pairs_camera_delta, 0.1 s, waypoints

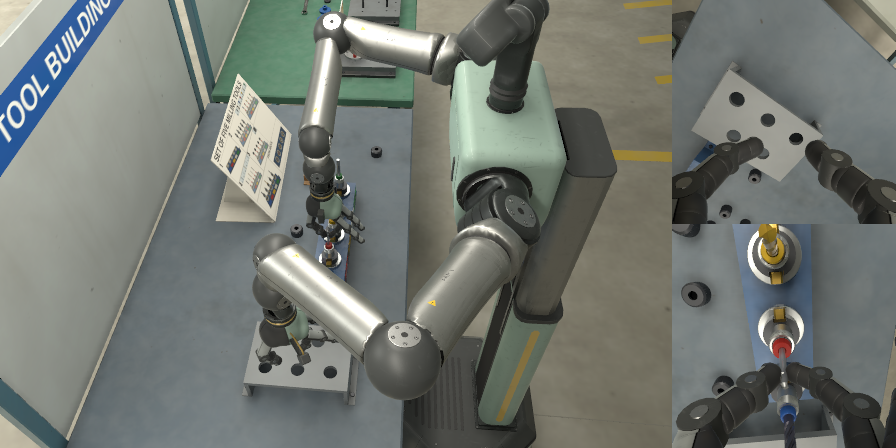R -22 23 1511, 8 67 74, 99 3 -13, 2, tips 0 -11 145, 23 87 141, 0 9 146, -23 91 139. L -95 260 1147, 4 65 76, -90 36 -26, 32, tips 0 26 145, 23 -103 129, 0 -24 146, -23 -102 129. Base. Camera 1346, -5 -66 -75

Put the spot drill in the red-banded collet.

R: position x=+0 y=+7 z=+7 rotation rx=-0.1 ry=+0.0 rz=+0.0 grip=-2 thumb thumb_x=+0 thumb_y=+5 thumb_z=-2 index index_x=+0 index_y=+0 index_z=+0 middle middle_x=+0 middle_y=-8 middle_z=-3 ring ring_x=+0 ring_y=+0 ring_z=+0 | L: position x=+0 y=+0 z=+0 rotation rx=+0.2 ry=+0.0 rz=+0.0 grip=+1 thumb thumb_x=+0 thumb_y=+0 thumb_z=+0 index index_x=+0 index_y=+0 index_z=+0 middle middle_x=+0 middle_y=+0 middle_z=+0 ring ring_x=+0 ring_y=+0 ring_z=+0 | base forward=+0 left=+0 turn_left=+0.0
